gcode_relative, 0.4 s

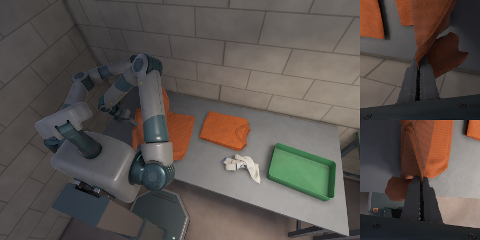R 387 109 384, 21 -26 -94, 0 -96 27, 3. L 760 107 365, 20 -36 -91, -9 92 -39, 3. Base. Camera -109 -467 1342, 51 27 -81, 34 -94 -10

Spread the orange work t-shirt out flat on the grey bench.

T1 G91 G1 X0.2 Y12.2 Z-16.4 A0.0 B0.0 C0.0 S0.0
T2 G91 G1 X0.5 Y13.7 Z-12.4 A0.7 B0.0 C0.1 S0.0
